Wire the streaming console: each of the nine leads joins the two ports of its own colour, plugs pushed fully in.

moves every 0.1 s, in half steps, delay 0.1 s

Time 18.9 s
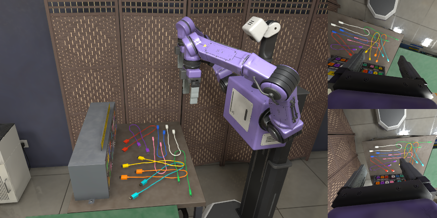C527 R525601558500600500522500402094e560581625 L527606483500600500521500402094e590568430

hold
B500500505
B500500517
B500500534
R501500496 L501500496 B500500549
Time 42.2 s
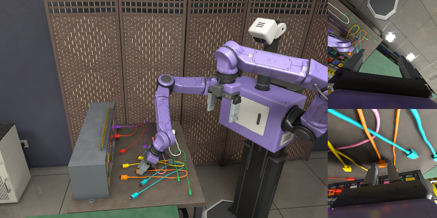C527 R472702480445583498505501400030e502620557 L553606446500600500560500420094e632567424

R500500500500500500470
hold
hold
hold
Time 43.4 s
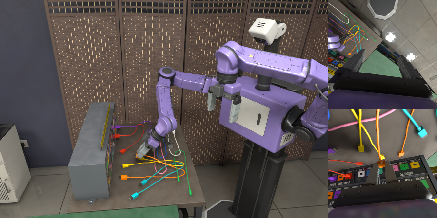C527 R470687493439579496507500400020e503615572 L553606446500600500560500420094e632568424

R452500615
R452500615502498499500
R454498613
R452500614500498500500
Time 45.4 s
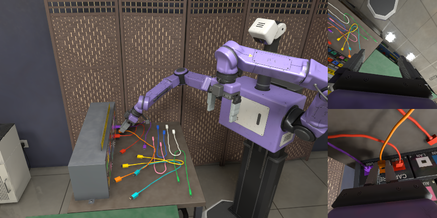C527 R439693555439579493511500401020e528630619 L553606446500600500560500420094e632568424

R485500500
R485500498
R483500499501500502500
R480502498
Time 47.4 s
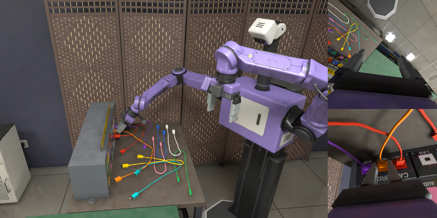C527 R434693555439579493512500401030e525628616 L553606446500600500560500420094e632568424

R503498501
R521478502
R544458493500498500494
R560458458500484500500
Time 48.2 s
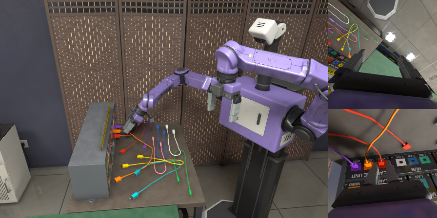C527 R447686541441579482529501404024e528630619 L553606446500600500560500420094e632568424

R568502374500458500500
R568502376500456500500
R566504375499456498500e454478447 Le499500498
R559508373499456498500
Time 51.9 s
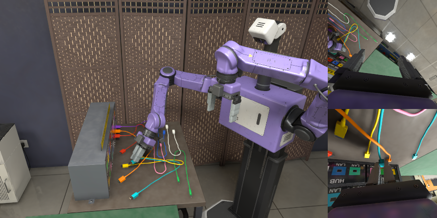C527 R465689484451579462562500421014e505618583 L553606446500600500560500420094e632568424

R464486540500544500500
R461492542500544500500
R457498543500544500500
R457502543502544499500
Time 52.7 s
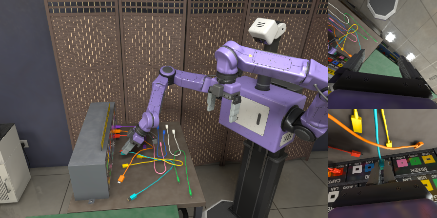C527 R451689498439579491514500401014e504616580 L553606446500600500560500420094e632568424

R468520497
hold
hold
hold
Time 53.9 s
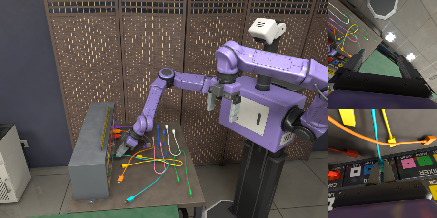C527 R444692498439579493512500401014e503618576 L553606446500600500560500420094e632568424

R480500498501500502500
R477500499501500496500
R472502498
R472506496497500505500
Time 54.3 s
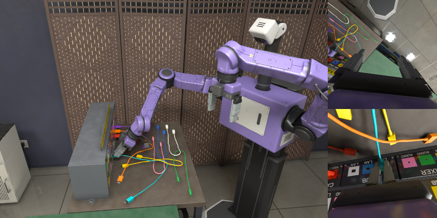C527 R441692498440580493512501401014e503618574 L553606446500600500560500420094e632568424

R470508497497500511500
R470508497499500504500
R468508497500500494500
hold
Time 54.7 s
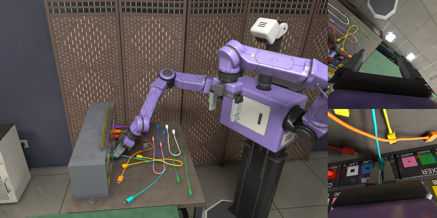C527 R440692498440580493512500401014e503618573 L554605447499600500560501420094e632568424

hold
hold
hold
R487502500499500509500
R498498501499500511500
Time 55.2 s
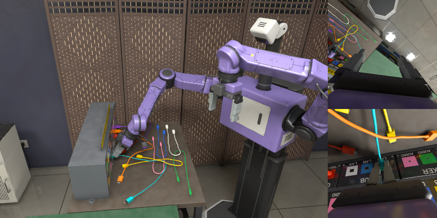C527 R440692497443582493512500401014e503618572 L554605447499600500560501420094e632568424

R503498501
R504498501500500506510
hold
R504498501
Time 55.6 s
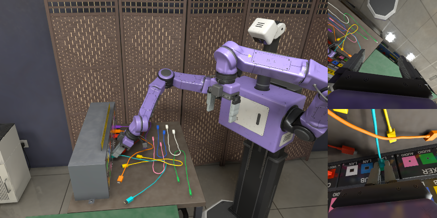C527 R440692498439579493512500401024e503618574 L552606446500600500560500420094e632568424

hold
R503496501
R521480500
R539462496500498500506
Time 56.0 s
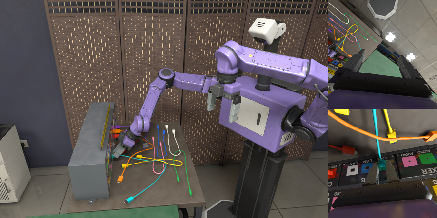C527 R440692498439579493512501401024e503618574 L553606446500600500560500420094e632568424

R539462486500486500500e506492525
R526476475500472500500
R512492465500460500500
R505500461500456500500
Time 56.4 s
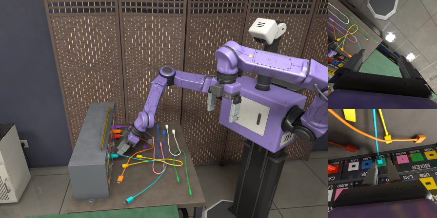C527 R447686495439579488519500402030e504616578 L553606446500600500560500420094e632568424

R504502459500456500500
R506500458500458500500
R508500458500458500500
R510500457500458500500
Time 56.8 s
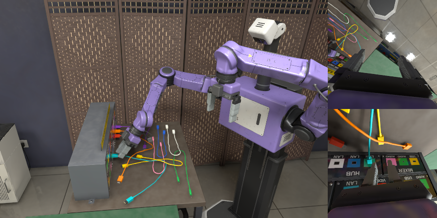C527 R447687488445579473545501411030e504617579 L553606446500600500560500420094e632568424

R508502458500456500500
R508502458498456501500
R508500458498456501500e498510492
R508500460500458500500e496514489
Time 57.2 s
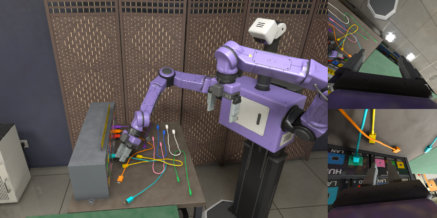C527 R449687481454579459567501426030e503617577 L553606446500600500560500420094e632568424

R509502462500458500500
R509502462500458500500
R510506463500456500500
R509508468500458500500
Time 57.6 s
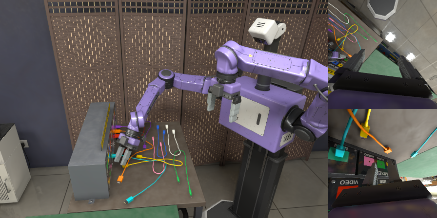C527 R450687473466579448584500446030e503620575 L553606446500600500560500420094e632568424

R508524472500468500500
R505534477500478500500
R504530486
hold
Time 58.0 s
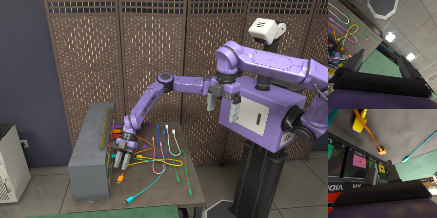C527 R451691468478579443593500464030e502624571 L553606446500600500560500420094e632568424

R502504499
hold
hold
R498510501509508495505
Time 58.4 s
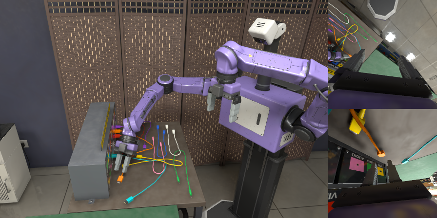C527 R452693467479579442594500466030e502625570 L553606446500600500560500420094e632568424

R497520499520516492500
R499526498527520487500
R499526498527522487500
R499530496522516491500e502508451
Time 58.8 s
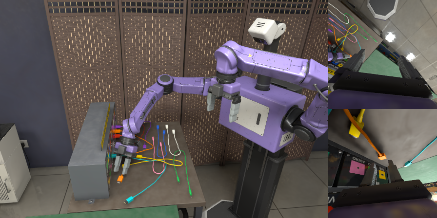C527 R451696467479585451591500459035e501623564 L553606446500600500560500420094e632568424

R497534497515510495500e501512458
R499530496508506498500e500516475
R497518499e500510487
Re501502497
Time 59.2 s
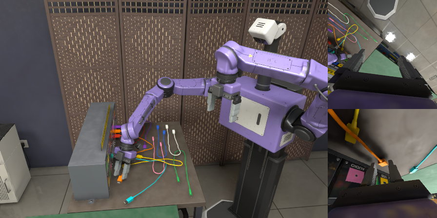C527 R451701467479590463588500452035e502625556 L553606446500600500560500420094e632568424

hold
hold
R502500499500498500465
hold
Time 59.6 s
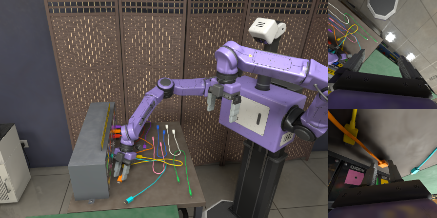C527 R451702466479590463587500451035e502625556 L553606446500600500560500420094e632567424

hold
hold
R501500502498502501500
R503498510487502506500
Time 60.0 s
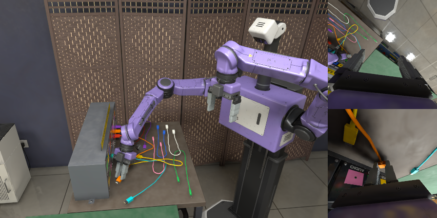C527 R451702466479590463588500452019e502625556 L553606446500600500560500420094e632567424

R508494520475500514500
R512482532467500516500
R515466541471498515500
R513440557482498508500
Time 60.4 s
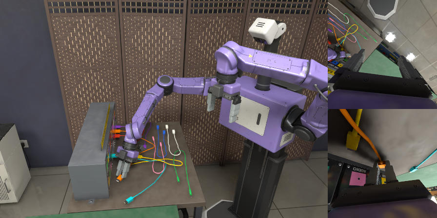C527 R452701469473584453587501451019e501623565 L553606446500600500560500420094e632567424

R509418570e519480601
R508402579498500501500
R508400586
R508398586
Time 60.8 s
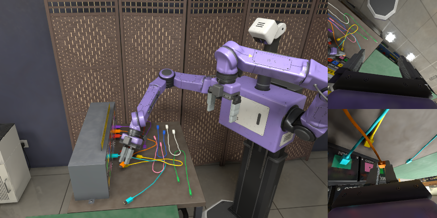C527 R454688481470578446588500452019e505620583 L553606446500600500560500420094e632568424

R506400586
R505408589501504497500
R500422592501508497500
R491448597502520499500
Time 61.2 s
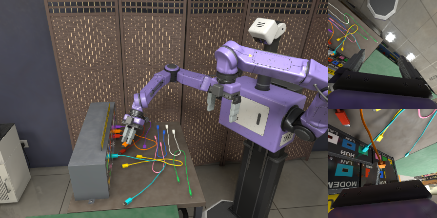C527 R455670496469578446587500451019e512618600 L553606446500600500560500420094e632568424

R484472602502532499500
R478492605502542499500
R475498608499546498500
R475500608502546499500
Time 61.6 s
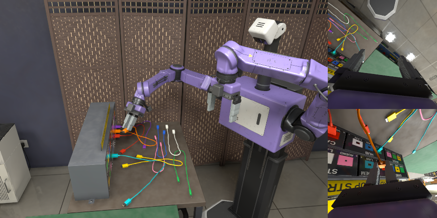C527 R453663514461578452578500437019e520622611 L553606446500600500560500420094e632568424

R475500608502544499500
R475500608502544499500
R476500610502546499500
R476500610500546500500
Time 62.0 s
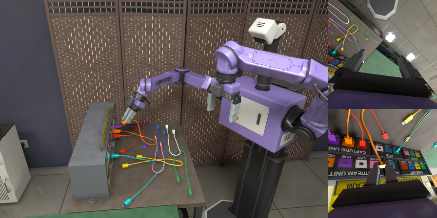C527 R449663533449578464558500418019e528629619 L553606446500600500560500420094e632568424

R478500610500546500500
R478502610502544499500
R477504608502544499500e528512516
R475516596502540499500
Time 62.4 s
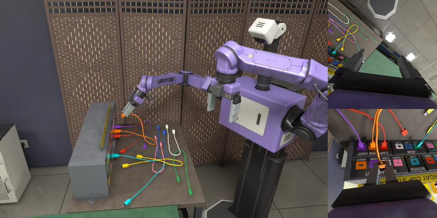C527 R445663553441578479533499406019e536634624 L553606446500600500560500420094e632568424

R474530577500532500500
R466536544500520500500
R462536518
R471524501
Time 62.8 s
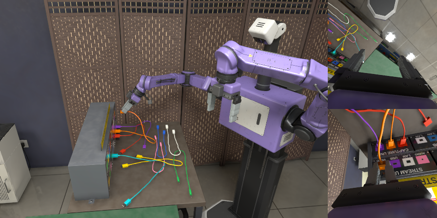C527 R441668568439578492513499401019e538635626 L553606446500600500560500420094e632568424

R487510498
hold
hold
hold
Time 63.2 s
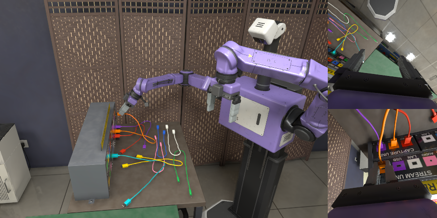C527 R437671568439579493512500401019e536634624 L553606446500600500560500420094e632568424

hold
R495500497
R492500496
R491500497
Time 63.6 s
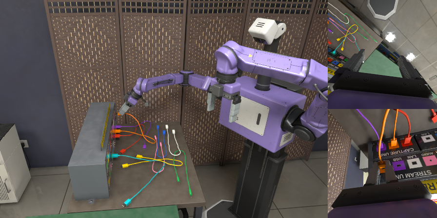C527 R437671568438578492512500401019e536634624 L553606446500600500560500420094e632568424

R489500497
R483500499501500502500
R480502498
R476504497501500497500
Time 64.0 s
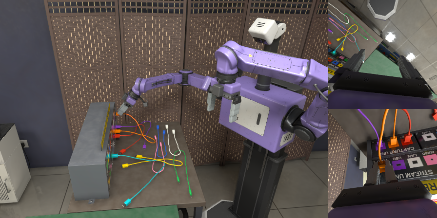C527 R435671567439579492512500401019e535633623 L553606446500600500560500420094e632568424

R472506496500500494500
R467510496499500503500
R465514494498500513500
R470514497498500515500
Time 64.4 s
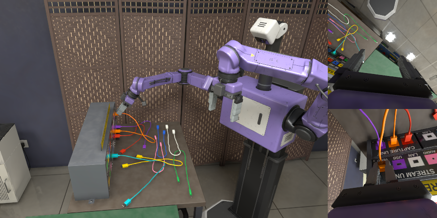C527 R433671567441580493512500401019e532631622 L554605446499600500560501420094e632568424

hold
R474512496 L487504498
hold
R472512498
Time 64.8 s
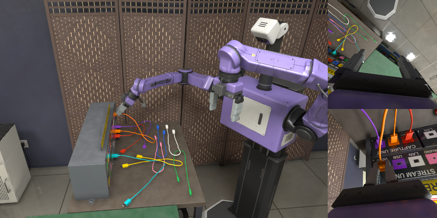C527 R433671567437577492512500401020e532631622 L555605447499600500560501420094e632568424

hold
hold
R472512496499500498500
R472510496500500492500
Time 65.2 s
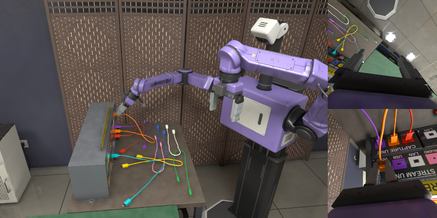C527 R433671567437577492512500401020e532631622 L555605446499600500560501420094e632568424

R470512497499500498500
R474512496499500509500 L485504498
R484506497499500511500
R496500499499500504500
